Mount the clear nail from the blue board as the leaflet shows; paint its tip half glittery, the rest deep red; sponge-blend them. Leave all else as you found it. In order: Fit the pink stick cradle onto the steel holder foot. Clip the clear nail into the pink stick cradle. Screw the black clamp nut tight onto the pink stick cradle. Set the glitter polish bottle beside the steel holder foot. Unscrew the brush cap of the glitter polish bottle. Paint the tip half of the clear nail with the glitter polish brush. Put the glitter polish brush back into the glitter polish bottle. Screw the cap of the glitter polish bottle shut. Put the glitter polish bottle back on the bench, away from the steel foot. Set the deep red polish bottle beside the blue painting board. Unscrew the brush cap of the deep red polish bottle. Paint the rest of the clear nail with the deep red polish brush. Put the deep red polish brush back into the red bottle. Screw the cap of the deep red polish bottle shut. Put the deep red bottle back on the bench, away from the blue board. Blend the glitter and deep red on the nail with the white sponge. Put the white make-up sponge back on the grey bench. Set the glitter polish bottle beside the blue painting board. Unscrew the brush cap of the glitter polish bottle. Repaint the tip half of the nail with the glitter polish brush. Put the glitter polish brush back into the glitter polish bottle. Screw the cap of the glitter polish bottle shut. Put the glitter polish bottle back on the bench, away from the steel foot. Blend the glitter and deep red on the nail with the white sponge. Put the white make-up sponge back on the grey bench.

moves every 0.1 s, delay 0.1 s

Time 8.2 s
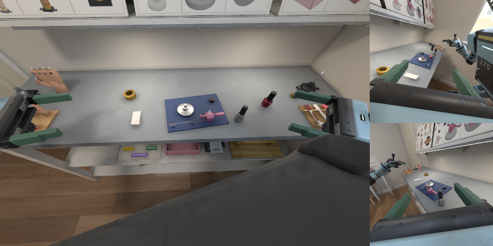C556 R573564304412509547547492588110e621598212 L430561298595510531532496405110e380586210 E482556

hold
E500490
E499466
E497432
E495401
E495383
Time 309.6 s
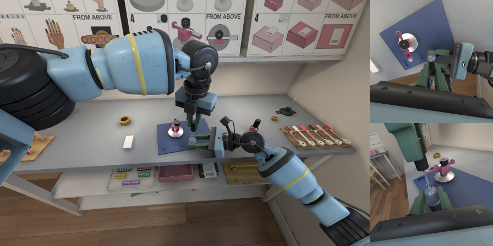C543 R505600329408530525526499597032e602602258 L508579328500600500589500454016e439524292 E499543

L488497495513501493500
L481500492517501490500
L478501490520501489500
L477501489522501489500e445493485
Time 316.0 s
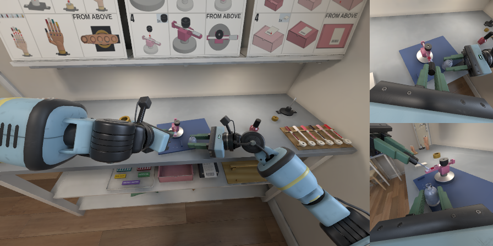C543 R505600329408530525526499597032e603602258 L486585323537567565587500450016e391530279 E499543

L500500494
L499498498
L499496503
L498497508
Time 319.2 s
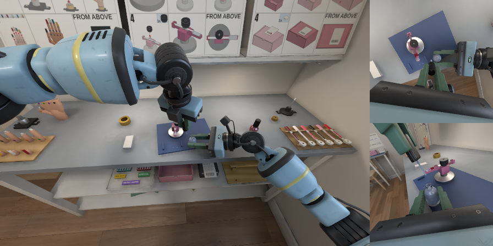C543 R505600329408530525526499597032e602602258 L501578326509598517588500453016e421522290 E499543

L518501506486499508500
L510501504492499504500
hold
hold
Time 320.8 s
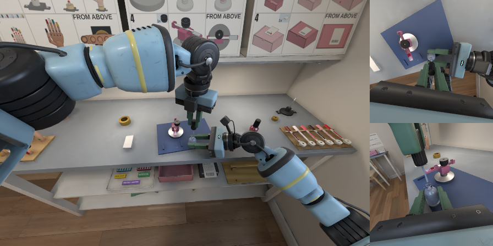C543 R505600329408530525526499597032e602602258 L508578328500600500589500454016e440524292 E499543

hold
hold
hold
hold
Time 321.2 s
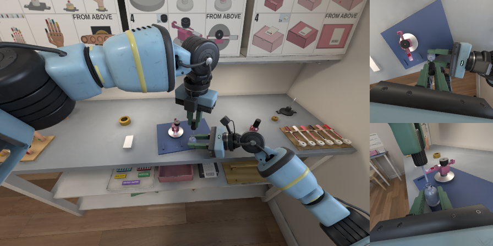C543 R505600329408530525526499597032e602602258 L508578328500600500589500455016e440524292 E499543

hold
hold
hold
hold
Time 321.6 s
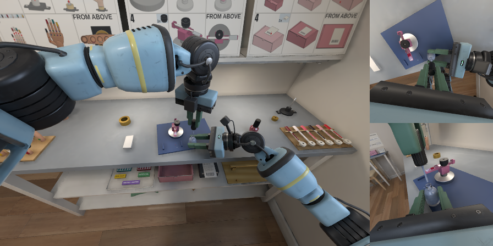C543 R505600329408530525526499597032e602602258 L508578328500600500589500455016e440524292 E499543

hold
hold
hold
hold
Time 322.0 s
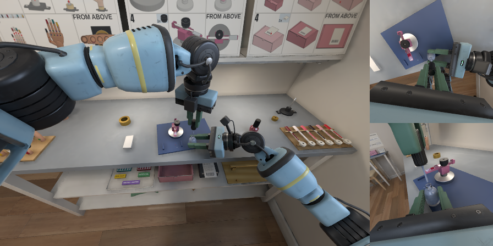C543 R505600329408530525526499597032e602602258 L508578328500600500589500455016e440524292 E499543

hold
hold
hold
hold
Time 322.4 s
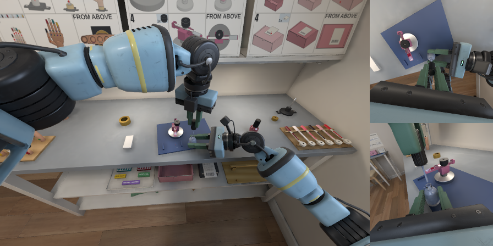C543 R505600329408530525526499597032e602602258 L508578328500600500589500454016e440524292 E499543

hold
hold
hold
hold
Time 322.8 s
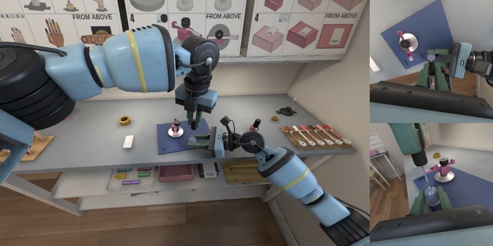C543 R505600329408530525526499597032e602602258 L508578328500600500589500455016e440524292 E499543

hold
hold
hold
hold
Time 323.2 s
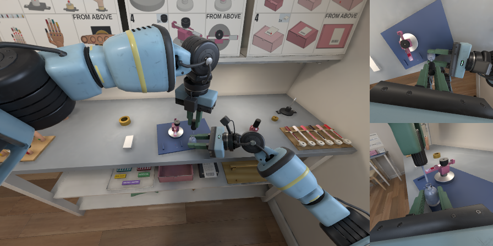C543 R505600329408530525526499597032e602602258 L508578328500600500589500455016e440524292 E499543

L500506501
L499512501
L499518501
L499520501500500499500
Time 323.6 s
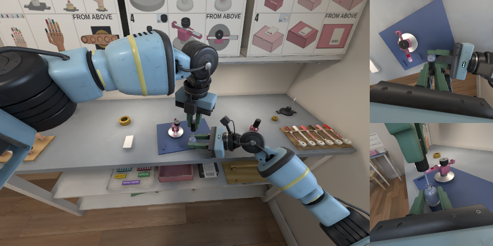C543 R505600329408530525526499597032e602602258 L508580328500600500589500454016e439525292 E499543

L498518501499501493500
L495514501499500486500
L494510502499500485500
L497508501499500487500
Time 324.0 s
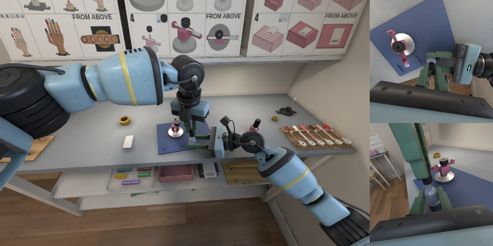C543 R505600329408530525526500597032e602602258 L506588328513599499588488454016e432530293 E499543

L500506501
L502504501
L504503501
L505504501
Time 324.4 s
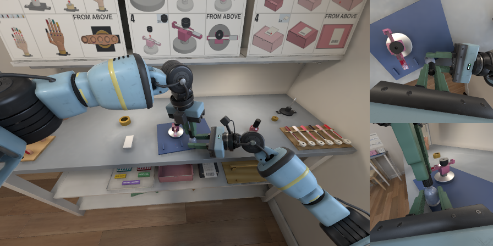C543 R505600329408530525526500597032e603602258 L506589328521598498587480454016e426534293 E499543

L506504501501500506500
L505504501501500513500
L504506501502500515500
L502504501502500512500
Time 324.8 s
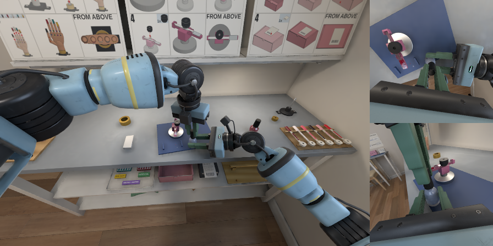C543 R505600329408529525526500597032e603602258 L507590328508600499589492454016e433532293 E499543

L501503501501500507500
L500502501
hold
hold
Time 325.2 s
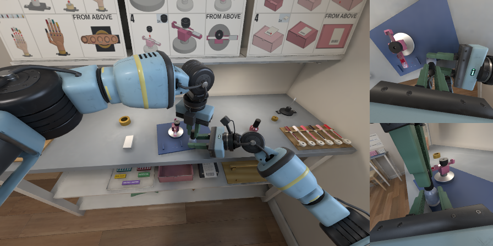C543 R505600329408530525526500597032e602602258 L507590328501600500589499454016e439531293 E499543

L500502501500523501500
L500502501500545501500
L500502501500554501500
L500502500501556501500e500501500
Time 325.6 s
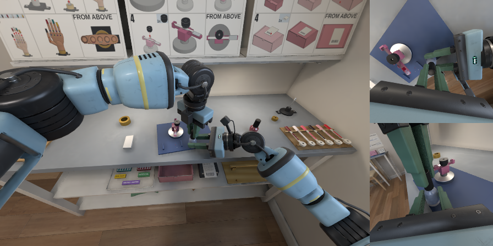C543 R505600329408530525526500597032e603602258 L508591328500600500570500429016e438532293 E499543

L500502500501556500500
L500502500500556501500
L500502500500555501500
L501502500500555500500
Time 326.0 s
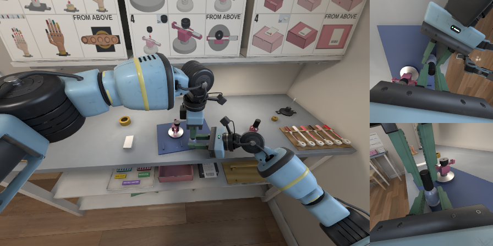C543 R505600329408530525526499597032e603602258 L507591328500600500485500401016e438533294 E499543

L500502500500556500500
L500502500500556500500
L500502499500555500500
L500502499500555500500
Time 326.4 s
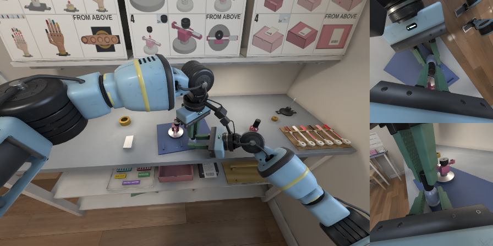C543 R505600329408530525526499597032e602602258 L507591328500600500418500443016e438535294 E499543

L500502499500556500500
L500502499500556500500
L499502499500555500500
L499502499499551500515
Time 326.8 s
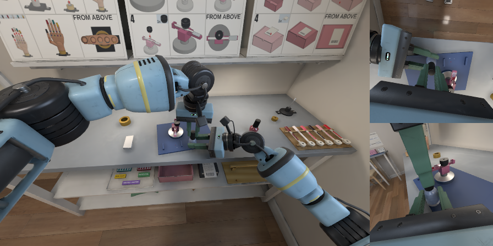C543 R505600329408530525526499597032e602602258 L508591328500600500402500521016e438536294 E499543

L499502499499533500500
hold
L500500501500502500500
L501500501500496500500
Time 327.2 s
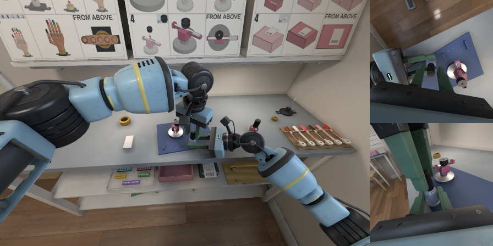C543 R505600329408529525526500597032e602603258 L507592328500600500418500557031e438538294 E499543

L500500500500477500500e501494500
L500500500500456500500
L500500501500446500500
L500501501500444500500
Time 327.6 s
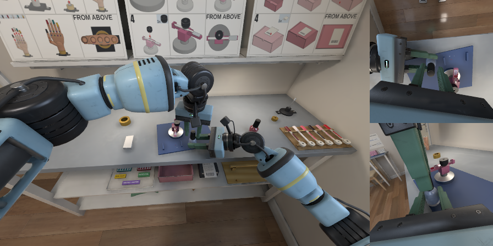C543 R505600329408529525526500597032e602603258 L507592328500600500401500517031e438536294 E499543

L500500501500443500500
L500500500500443500500
L500500500500444500500
L500500500500444500500
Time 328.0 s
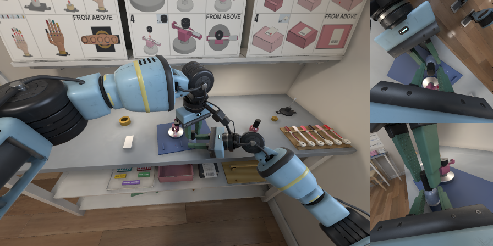C543 R505600329408529525526500597032e602603258 L507592328500600500422500438031e438535294 E499543

L500500501500444500500e500494499
L500501501500443500500
L500501500500443500500
L500500500500444500500
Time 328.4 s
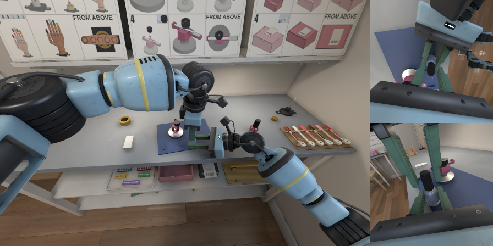C543 R505600329408529525526500597032e602603258 L507592328500600500494500400031e438534294 E499543

L500500501501444500500
L500500501501444500500
L500501500500444500500e500494499
L500501500500443499500
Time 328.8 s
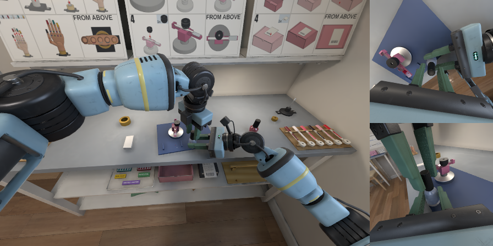C543 R505600329408529525526500597032e602603258 L507592328500600500570501428031e438533294 E499543

L500500501500443500500
L501499501500444500500
L501501500500444500500
L500501500500444500500e501491498
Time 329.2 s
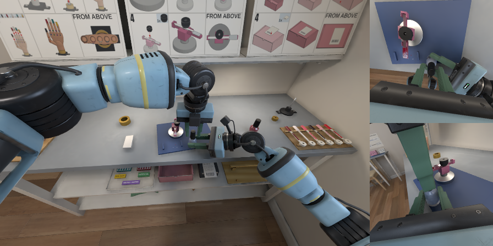C543 R505599329408529525526500597032e603602258 L507591328500600500600500494031e439530293 E499543

L500500500500444500500
L500499501500444500500
L500501500500443500500
L500500501500447500500
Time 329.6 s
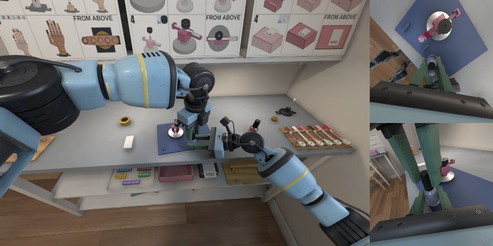C543 R505600330408529525526500597032e602603258 L507592328499600500564500577031e440528293 E499543

L501500500500467499500
L500500500500488499500
hold
L500501501
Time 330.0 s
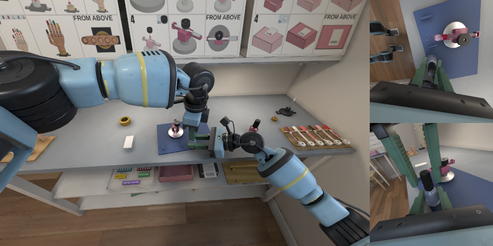C543 R505600330408530525526500597032e602603258 L507592328500600500528500596031e440526292 E499543

L500501501500500500477
hold
hold
hold
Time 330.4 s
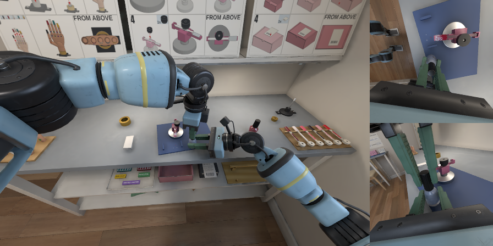C543 R505600329408530525526500597032e602603258 L507592328500600500528500596017e440526292 E499543

L500500500500504501500
L500500500500524501500
L500500500499544500500
L499500500499554500500
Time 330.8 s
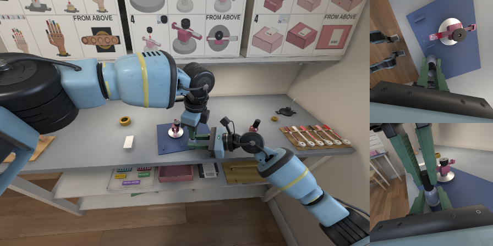C543 R505600329408529525526500597032e602603258 L507592328500600500550500587016e440527292 E499543

L500500500500556500500
L500500500500556501500
L500500500500556501500
L500500500500556500500
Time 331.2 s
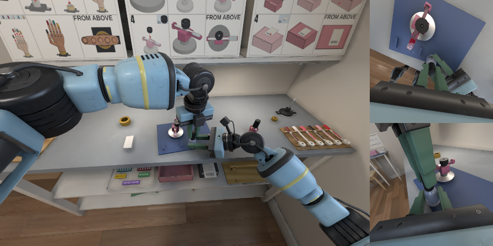C543 R505600329408529525526500597032e602603258 L508592328500600500598500522016e439530293 E499543

L499501500500556500500
L500501501500556500500
L500500501500556500500
L500500501500556500500
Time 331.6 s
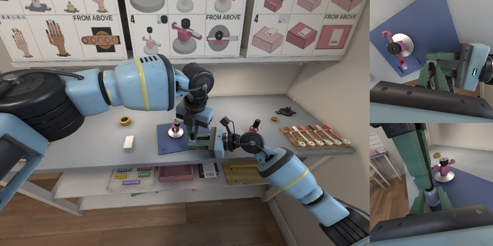C543 R505600329408530525526500597032e602603258 L507592328500600500582500443016e439532293 E499543

L500501500501556500500
L500501500501556500500e498500500
L500501501500556500500
L500501501500556500500
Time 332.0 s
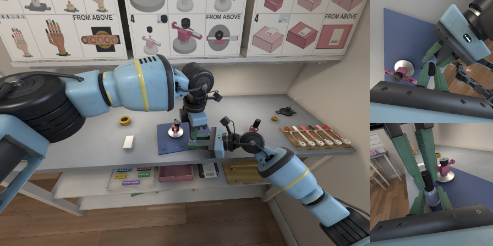C543 R505600329408530525526499597032e603602258 L507592328500600500513500401016e438533294 E499543

L500501500500556500500
L500501500500556500500
L500501500500556500500
L500501500500556500500
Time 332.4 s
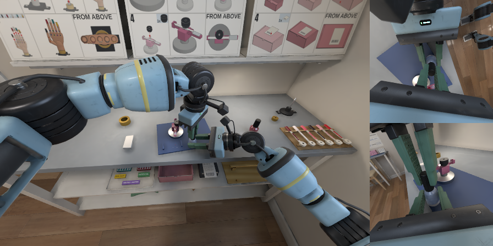C543 R505600329408530525526500597032e603602258 L507592328500600500435500424016e438535294 E499543

L500501500500556500500
L500501500500556500500
L500501500500554500500
L500501500499545500500
